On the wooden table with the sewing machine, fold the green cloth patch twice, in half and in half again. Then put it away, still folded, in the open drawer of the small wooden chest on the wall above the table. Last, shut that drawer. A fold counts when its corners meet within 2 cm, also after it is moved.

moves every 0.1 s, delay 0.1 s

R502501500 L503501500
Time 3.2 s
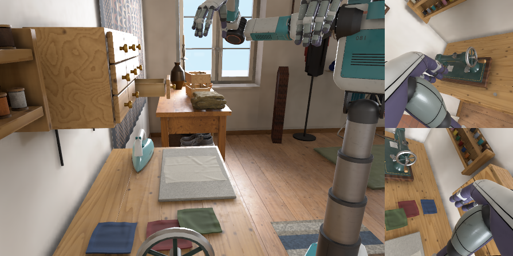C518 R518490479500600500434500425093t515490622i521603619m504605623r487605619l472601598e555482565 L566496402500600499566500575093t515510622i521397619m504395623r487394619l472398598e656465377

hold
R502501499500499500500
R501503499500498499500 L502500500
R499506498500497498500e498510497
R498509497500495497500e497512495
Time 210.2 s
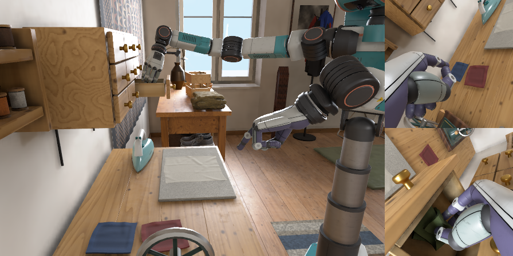C518 R456539534463592510508514401011t519533623i522560622m504559624r488558619l473576607e551503559 L539558380484599501585514449000t533422594i529390616m505471574r492474569l481472564e645528389

hold
hold
hold
hold
hold
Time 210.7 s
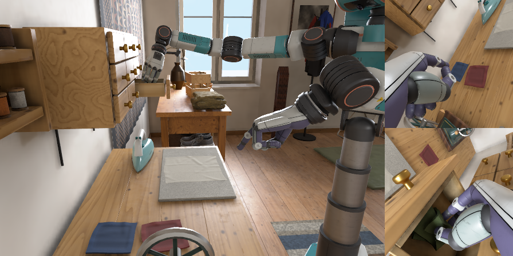C518 R456539534463592510508514401011t519533623i522560622m504559624r488558619l473576607e551503559 L539558380484599501585514449000t533422594i529390616m505471574r492474569l481472564e645528389

hold
hold
hold
hold
hold
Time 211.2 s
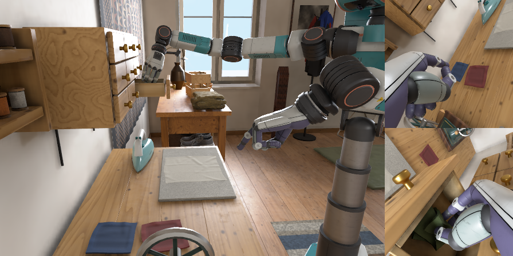C518 R456539534463592510508514401011t519533623i522560622m504559624r488558619l473576607e551503559 L539558380484599501585514449000t533422594i529390616m505471574r492474569l481472564e645528389

hold
hold
hold
hold
hold
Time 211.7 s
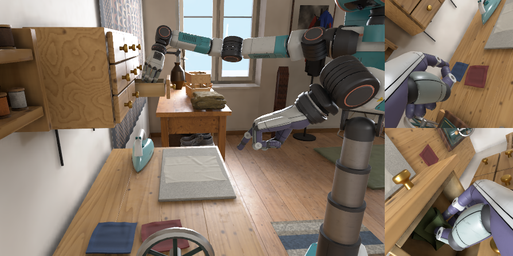C518 R456539534463592510508514401011t519533623i522560622m504559624r488558619l473576607e551503559 L539558380484599501585514449000t533422594i529390616m505471574r492474569l481472564e645528389

hold
hold
hold
hold
hold
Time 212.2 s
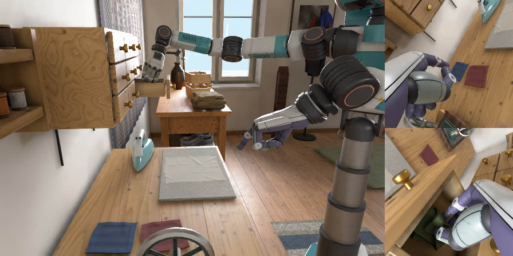C518 R456539534463592510508514401011t519533623i522560622m504559624r488558619l473576607e551503559 L539558380484599501585514449000t533422594i529390616m505471574r492474569l481472564e645528389

hold
hold
hold
hold
hold
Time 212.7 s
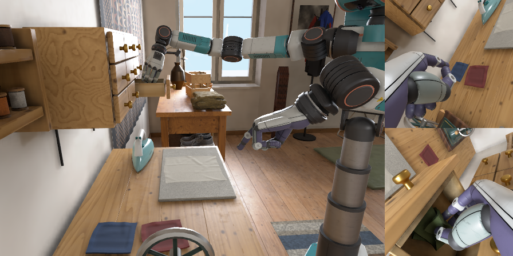C518 R456539534463592510508514401011t519533623i522560622m504559624r488558619l473576607e551503559 L539558380484599501585514449000t533422594i529390616m505471574r492474569l481472564e645528389

hold
hold
hold
R508505500497501499500
R507509499493501498500
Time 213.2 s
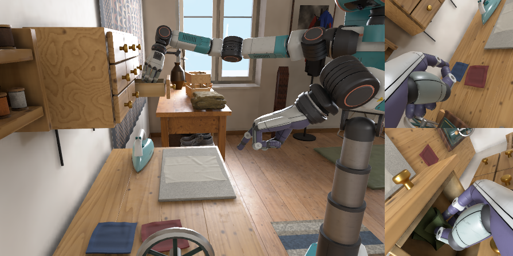C518 R456540534464593508508512401011t519533623i522560622m504559624r488558619l473576607e550503558 L539558380484599501585514449000t533422594i529390616m505471574r492474569l481472564e645528389

R507511498492500498500
R508510498493500498500
R509507498
hold
R507506499499500500500
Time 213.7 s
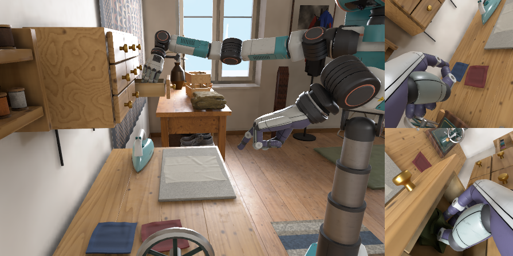C518 R456542533467594499508502400011t517533623i522559622m504559624r488558619l473576607e549505555 L540558380484599501585514449000t533422594i529390616m505471574r492474569l481472564e645528389

hold
hold
hold
Rt500493499i499506501m500506500r500506500l500503500
Rt499488499
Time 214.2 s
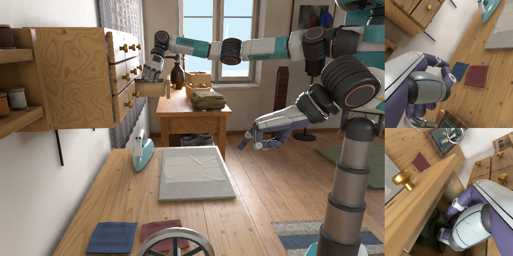C518 R456542533467594498508501400011t517533623i522559622m504559624r488558619l473576607e548506554 L540558380484599501585514449000t533422594i529390616m505471574r492474569l481472564e645528389

Ri499506501m501506500r500506500l500503500
Ri500506500m500506499r500508500
Ri500506500m500506499r500508500
Ri500506501m500507500r500507500
Ri500506500
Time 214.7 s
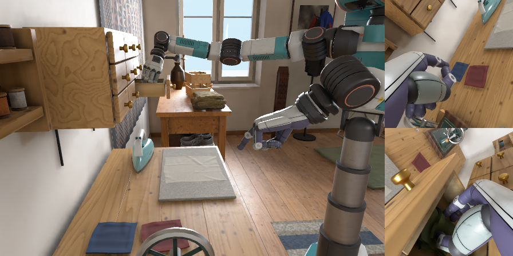C518 R456543533467594498509501400029t516525621i521570623m504569623r488571619l472579607e548506554 L539558380484599501585514449000t533422594i529390616m505471574r492474569l481472564e645528389

hold
Ri501505500
Ri501505500
hold
hold
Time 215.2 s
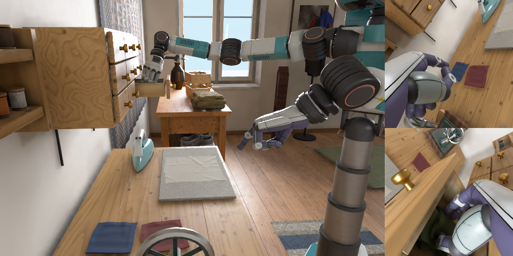C518 R456543533467594498509501400036t515525621i522578624m504573623r488573619l472579607e548506554 L539558380484599501585514449000t533422594i529390616m505471574r492474569l481472564e645528389

R509500501
R509497502
R510495502
R510493500500501500500
R510490500500502500500
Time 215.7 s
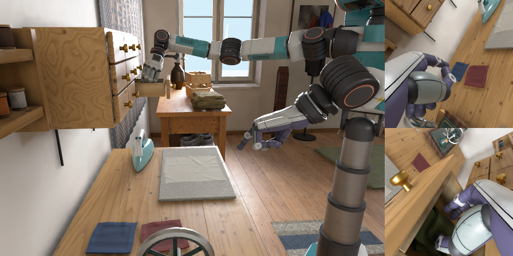C518 R456540533468595499508501400039t516522622i522579624m504573623r488573619l472579607e548505554 L539558380484599501585514449000t533422594i529390616m505471574r492474569l481472564e645528389

R511488499499502500500
R511485500499503500500
R511485500499503500500
R511491500
R509499500500501500500
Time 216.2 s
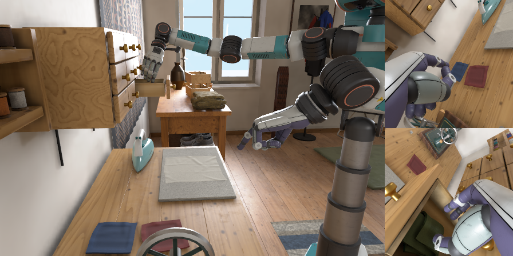C518 R457533533468595499505500400040t516521622i522579624m504573623r488573619l472579607e549503556 L539558380484599501585514449000t533422594i529390616m505471574r492474569l481472564e645528389

R508502501
hold
R509500500
R510496497505502498500
R511492495511503495500
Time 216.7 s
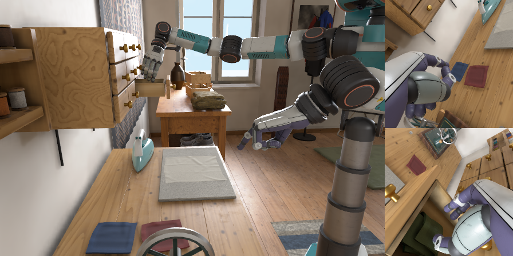C518 R458532533470595502503503400040t516521622i522579624m504573623r488573619l472579607e548503555 L539558380484599501585514449000t533422594i529390616m505471574r492474569l481472564e645528389

R511490493514503494500
R510490493514504494500
R510490494513504494500
R511491495512503494500
R509495496508502497500
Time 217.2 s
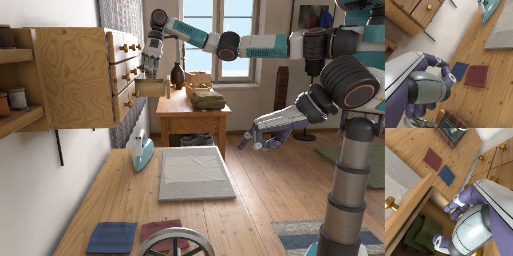C518 R460526531483595528499528404040t516521622i522579624m504573623r488573619l472579607e543498544 L539558380484599501585514449000t533422594i529390616m505471574r492474569l481472564e645528389

R508499498
hold
hold
hold
hold
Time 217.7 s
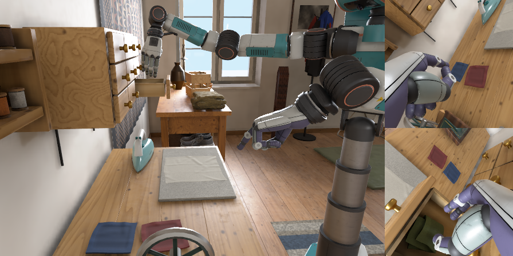C518 R460525531484594530499531405040t516521622i522579624m504573623r488573619l472579607e543498543 L539558380484599501585514449000t533422594i529390616m505471574r492474569l481472564e645528389

hold
R506502499
hold
hold
hold
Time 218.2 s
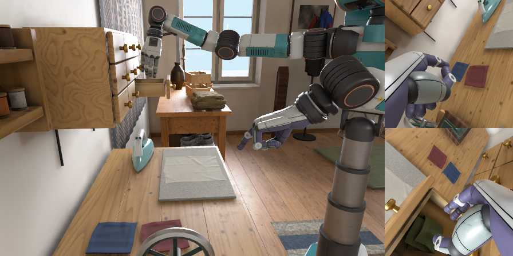C518 R460525530484594530499530405040t516521622i522579624m504573623r488573619l472579607e543498542 L539558380484599501585514449000t533422594i529390616m505471574r492474569l481472564e645528389

hold
R507508507503502501500
R506514513507505501500
R505516516508506501500
R505515514507505501500
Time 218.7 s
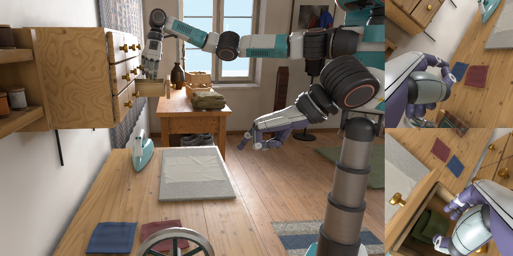C518 R460530535485591539494538408040t516521622i522579624m504573623r488573619l472579607e544500545 L539558380484599501585514449000t533422594i529390616m505471574r492474569l481472564e645528389

R506513510504503501500
R506512507
R506511506
R506511504
R506510503
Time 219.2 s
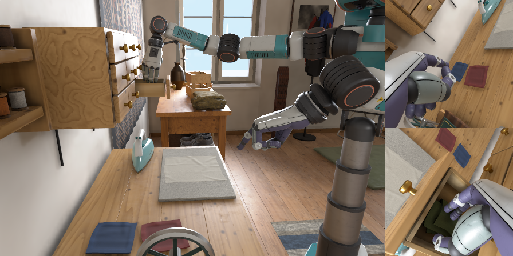C518 R459536539486589543491542410040t516521622i522579624m504573623r488573619l472579607e545502548 L539558380484599501585514449000t533422594i529390616m505471574r492474569l481472564e645528389

R506509503
R507509503
R507509502
hold
R506504502i500501500
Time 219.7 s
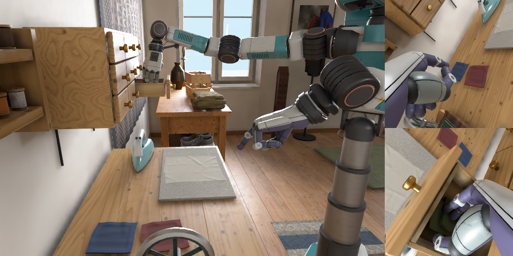C518 R459539540486589542491541409039t516521622i521578624m504573623r488573619l472579607e546503549 L539558380484599501585514449000t533422594i529390616m505471574r492474569l481472564e645528389

R506504502
hold
hold
R506501501
R506498501
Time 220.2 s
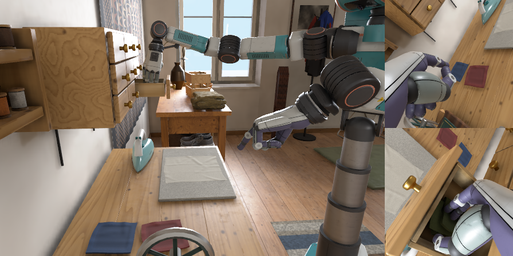C518 R459539541486590542491541409040t516521622i521579624m504573623r488573619l472579607e546503549 L539558380484599501585514449000t533422594i529390616m505471574r492474569l481472564e645528389

R506496501
R506495501501500500500
R507495500
R507494499
R507493499
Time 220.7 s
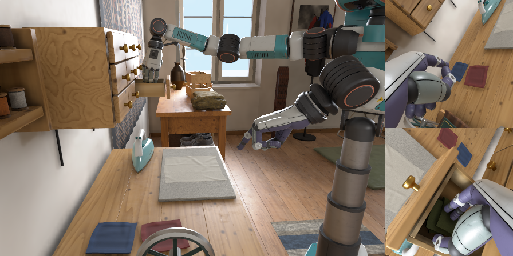C518 R459536541486589543492542410040t516521622i521579624m504573623r488573619l472579607e545501547 L539558380484599501585514449000t533422594i529390616m505471574r492474569l481472564e645528389

R507491497
R508489495
R508489494
R507494496
hold
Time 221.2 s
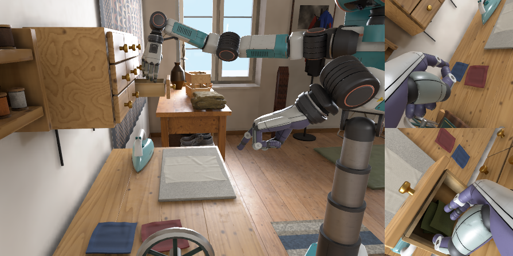C518 R459530539486589543492542410040t516521622i521579624m504573623r488573619l472579607e544500545 L539558380484599501585514449000t533422594i529390616m505471574r492474569l481472564e645528389

hold
hold
R506501498493498502500
R506501497486496504500
R507501498484496504500
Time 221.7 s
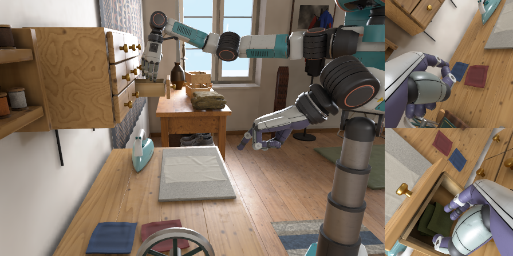C518 R459530538483593533494533406040t516521622i521579624m504573623r488573619l472579607e545500548 L539558380484599501585514449000t533422594i529390616m505471574r492474569l481472564e645528389

R507501498484495504500
R507502497484495504500
R507502497485496504500
R508502499491498502500
R509502499497499501500
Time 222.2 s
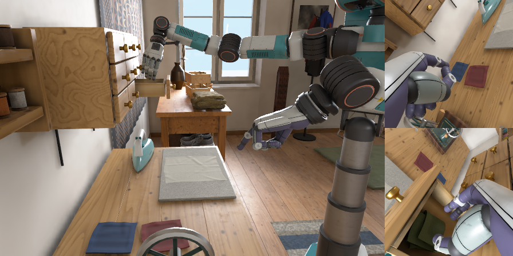C518 R458530536476597507500507400040t516521622i521579624m504573623r488573619l472579607e546501551 L539558380484599501585514449000t533422594i529390616m505471574r492474569l481472564e645528389

R509501498
R509501499
R509502499499501501500
R508505496493504502500e503503504
R507507493487506504500e508502516
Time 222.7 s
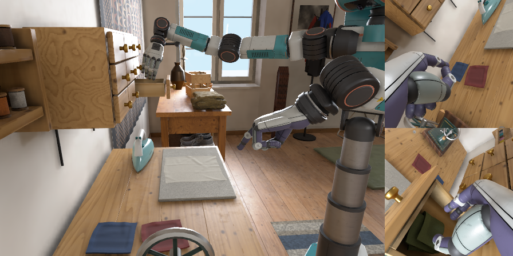C518 R458531535475597505500505400040t516521622i521579624m504573623r488573619l472579607e547502552 L539558380484599501585514449000t533422594i529390616m505471574r492474569l481472564e645528389

R507507494484507505500e512499521
R507507494483507505500e512494520
R507507493485507505500
R506507494488506505500
R507509498492503503500
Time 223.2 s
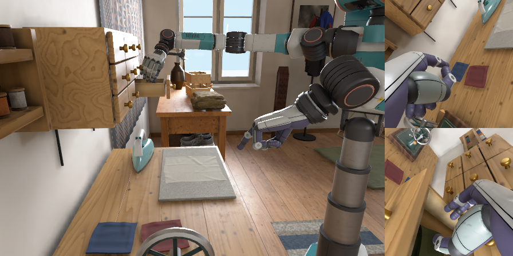C518 R457535529466592481488475404040t516521622i521579624m504573623r488573619l472579607e557494567 L539558380484599501585514449000t533422594i529390616m505471574r492474569l481472564e645528389

R507511501
R507511501
R507510502
R508508503
R508508503
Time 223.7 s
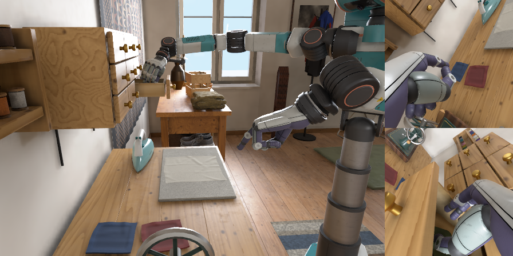C518 R457540530466591478487472405039t516522622i521579624m504573623r488573619l472579607e557494567 L539558380484599501585514449000t533422594i529390616m505471574r492474569l481472564e645528389

R507506501
R507504500
hold
hold
R507500500
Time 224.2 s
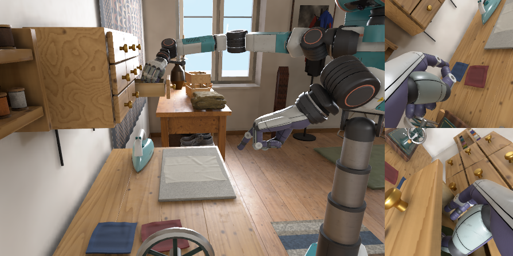C518 R457541531466591478487472405037t516525621i521579624m504573623r488573619l472579607e557494567 L539558380484599501585514449000t533422594i529390616m505471574r492474569l481472564e645528389

R507497500
R507495500
R507493500
R507492500
R508492500
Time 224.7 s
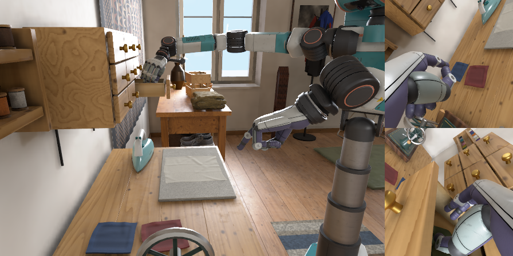C518 R457539531466591478487473405039t516522622i521579624m504573623r488573619l472579607e557494568 L539558380484599501585514449000t533422594i529390616m505471574r492474569l481472564e645528389

R508490501
R509487502501500501500
R509489503506497499500
R509492504511495498500
R509498504514495496500
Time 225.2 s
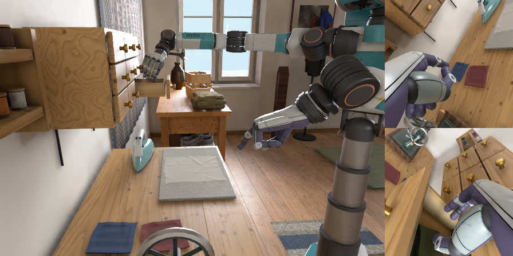C518 R457533533468594485491481402040t516521622i521579624m504573623r488573619l472579607e555497565 L539558380484599501585514449000t533422594i529390616m505471574r492474569l481472564e645528389

R509497504516494496500
R510496503516494496500
R511495502515494497500
R511497501509496499500
R509499501503499500500
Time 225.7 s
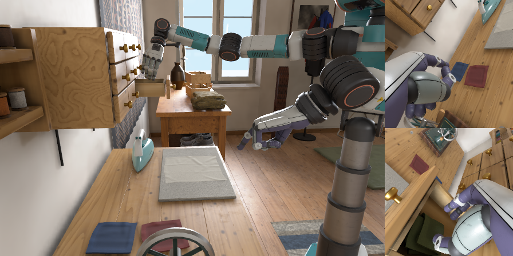C518 R458530535475597506501506400040t516521622i521579624m504573623r488573619l472579607e547500553 L539558380484599501585514449000t533422594i529390616m505471574r492474569l481472564e645528389

R508501501
hold
R509502499501501500500
R509499499507503499500
R509497498512505498500
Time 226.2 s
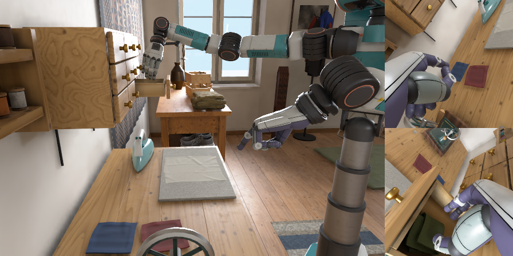C518 R458530536476597508500509400040t516521622i521579624m504573623r488573619l472579607e547500552 L539558380484599501585514449000t533422594i529390616m505471574r492474569l481472564e645528389

R509496496514505498500
R509496496515505497500
R508496497515506497500
R508496497514505497500
R507498498509503498500
